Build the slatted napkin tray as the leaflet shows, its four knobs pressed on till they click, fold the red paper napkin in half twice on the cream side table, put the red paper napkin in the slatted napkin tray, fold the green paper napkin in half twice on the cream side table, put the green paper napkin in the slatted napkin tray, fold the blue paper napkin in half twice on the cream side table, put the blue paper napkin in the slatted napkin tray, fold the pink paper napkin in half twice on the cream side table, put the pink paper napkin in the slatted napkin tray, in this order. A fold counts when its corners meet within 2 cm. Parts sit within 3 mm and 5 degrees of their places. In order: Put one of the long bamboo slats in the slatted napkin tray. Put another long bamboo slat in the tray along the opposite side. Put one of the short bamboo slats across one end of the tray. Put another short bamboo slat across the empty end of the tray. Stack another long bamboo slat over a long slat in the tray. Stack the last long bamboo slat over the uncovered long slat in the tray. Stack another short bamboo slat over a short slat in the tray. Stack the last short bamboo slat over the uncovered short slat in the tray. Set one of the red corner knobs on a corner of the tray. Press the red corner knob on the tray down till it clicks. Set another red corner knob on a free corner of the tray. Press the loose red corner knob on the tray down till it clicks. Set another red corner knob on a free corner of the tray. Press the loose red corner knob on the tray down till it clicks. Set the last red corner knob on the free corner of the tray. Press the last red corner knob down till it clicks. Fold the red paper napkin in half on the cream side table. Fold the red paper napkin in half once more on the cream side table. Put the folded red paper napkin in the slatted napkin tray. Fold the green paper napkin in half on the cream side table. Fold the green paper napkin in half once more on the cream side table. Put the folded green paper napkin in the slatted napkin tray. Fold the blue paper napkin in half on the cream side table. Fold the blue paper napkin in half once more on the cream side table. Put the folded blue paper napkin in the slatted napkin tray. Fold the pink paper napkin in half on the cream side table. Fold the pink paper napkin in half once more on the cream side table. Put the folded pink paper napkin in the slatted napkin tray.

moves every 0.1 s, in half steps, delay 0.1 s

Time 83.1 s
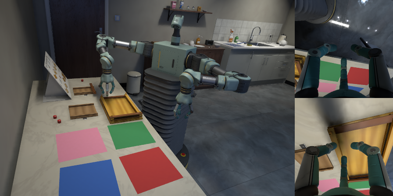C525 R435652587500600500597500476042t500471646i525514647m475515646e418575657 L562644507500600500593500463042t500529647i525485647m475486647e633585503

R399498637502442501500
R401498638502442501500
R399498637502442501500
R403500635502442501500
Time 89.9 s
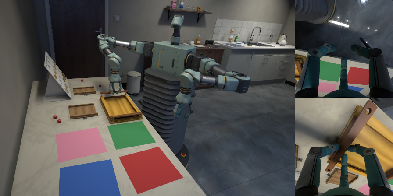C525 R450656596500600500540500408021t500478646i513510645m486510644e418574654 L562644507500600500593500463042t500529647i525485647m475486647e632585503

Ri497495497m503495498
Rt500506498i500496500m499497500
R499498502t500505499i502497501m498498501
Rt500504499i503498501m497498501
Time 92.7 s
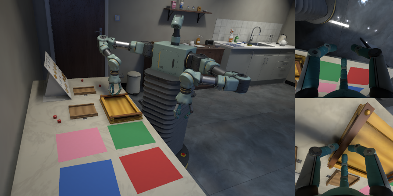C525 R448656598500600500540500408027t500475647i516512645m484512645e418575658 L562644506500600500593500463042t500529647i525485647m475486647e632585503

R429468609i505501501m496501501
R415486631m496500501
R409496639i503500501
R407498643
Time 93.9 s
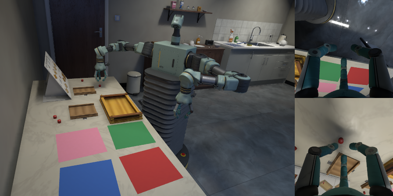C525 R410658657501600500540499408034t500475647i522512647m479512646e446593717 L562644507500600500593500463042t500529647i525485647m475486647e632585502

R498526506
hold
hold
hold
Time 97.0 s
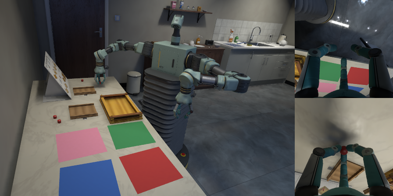C525 R410659656500600500540500408015t500484646i514508645m487507645e445590716 L562644507500600500593500463042t500529647i525485647m475486647e632585503

R586458390
R602480369
R608490361
R611494360
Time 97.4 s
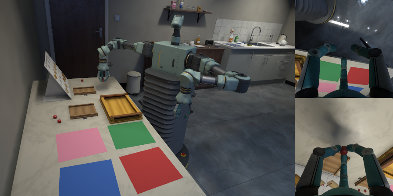C525 R423652639499600500540501408015t500484646i514508645m487507645e435585705 L562644507500600500593500463042t500529647i525485647m475486647e632585502

R611494360e415460345 Le497500498
R612494362e422456323
R612494362e435452302
R612494362e451460294
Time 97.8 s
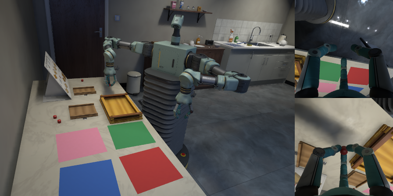C525 R441651615499600500540501408015t500484646i514508645m487507645e422578677 L562644507500600500593500463042t500529647i525485647m475486647e632585503

R612496362e473464281
R611494360
R611492360
R609494362
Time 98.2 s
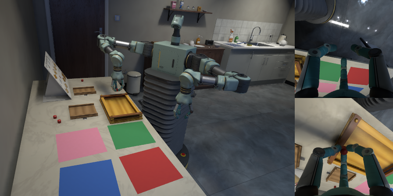C525 R459651592499600501540501408015t500484646i514508645m487507645e419572641 L562644506500600500593500463042t500529647i525485647m475486647e632585503

R609494362
R609494362
R611494360i491494495m509496496
R611494363
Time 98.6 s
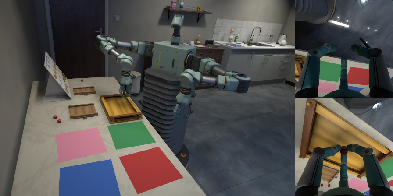C525 R479650566500600501540501408015t500484646i514508645m487507646e429569610 L562644506500600500593500463042t500529647i525485647m475486647e632585503

R608494364
R605494368
R593494385
R572494409
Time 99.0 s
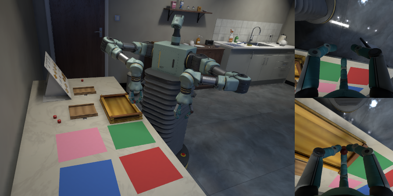C525 R494650546500600501540501408015t500485646i514507645m487508646e446569587 L562644506500600500593500463042t500529647i525485647m475486647e632585503

R547494443
R523496472
hold
R500498500498500499500
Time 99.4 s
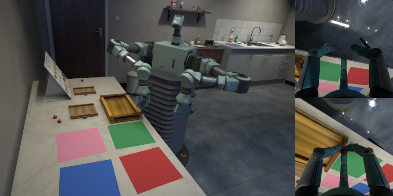C525 R502649536500600501540501408015t500485646i514507645m487508646e453569581 L562644506500600500593500463042t500529647i525485647m475486647e632585503

hold
R500498503498500499500
Re497510500
hold
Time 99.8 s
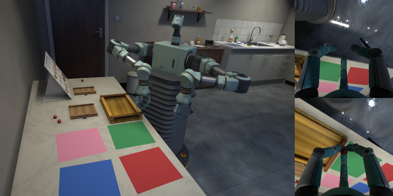C525 R502649535500600500540500408015t500485646i514507645m487508646e452569581 L562644506500600500593500463042t500529647i525485647m475486647e632585503

hold
hold
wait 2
R496498505
Ri490496495m508495496
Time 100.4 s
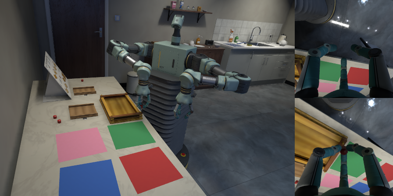C525 R503649535500600500540500408015t500485646i514507645m487508646e452570581 L562644506500600500593500463042t500529647i525485647m475486647e632585503

hold
hold
R499498504
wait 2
R499514504
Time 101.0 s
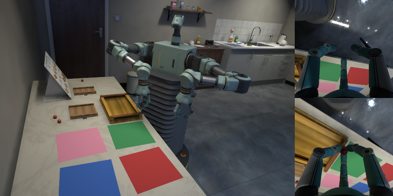C525 R502649536500600500540500408015t500485646i514508645m487507646e452570581 L562644506500600500593500463042t500529647i525485647m475486647e632585503

R498528503
R499540504
R499536502
R500528503
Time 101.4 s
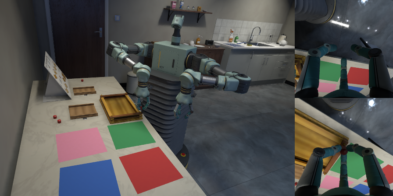C525 R502654536500600500540500408015t500485646i514508645m487507646e452574581 L562644506500600500593500463042t500529647i525485647m475486647e632585503

R500522503t500505498i493496497m507497497
R500514503t500502499i498498499m502499499
R499508504t500499500i501500500m499500500
Rt500498500i502501500m498501500
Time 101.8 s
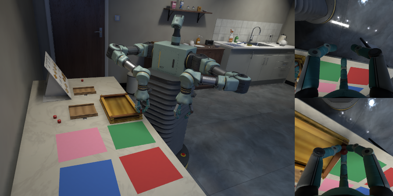C525 R502658536500600500540500408017t500484646i515508646m486508646e452577580 L562644506500600500593500463042t500529647i525485647m475486647e632585503

Rt500497500i502501500m498501500
hold
R500498503t500499500
Rt500499500i501501500m498501500
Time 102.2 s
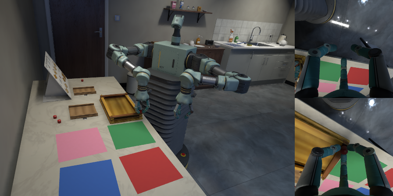C525 R502658536500600500540500408022t500481646i517509646m483509646e452577581 L562644506500600500593500463042t500529647i525485647m475486647e632585503

hold
R500492503t500498500m498501500
R500482503t500499501i501501501
R499472502t500503501i497498501m503499501
R499468502
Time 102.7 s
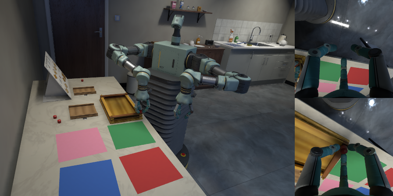C525 R502657536500600500540500408024t500480647i517510647m482510646e452575581 L562644506500600500593500463042t500529647i525485647m475486647e632585503

R500470503t500505500i495497500m504498500
R500478503t500506500i495497500m505497500
Rt500505500i495497500m505497500
Rt500505500i495497500m505497500
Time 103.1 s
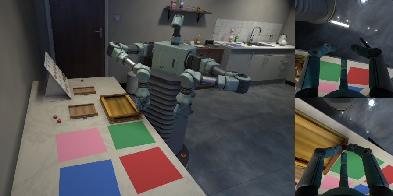C525 R502653536500600500540500408011t500487647i512507647m488507647e452573581 L562644506500600500593500463042t500529647i525485647m475486647e632585503

R499500504t500505500i494497500m505497500
R499502504t500505500i494497500m505497500
R499504504t500505500i495497500m505497500
R500504503t500503498i495497497m505497497
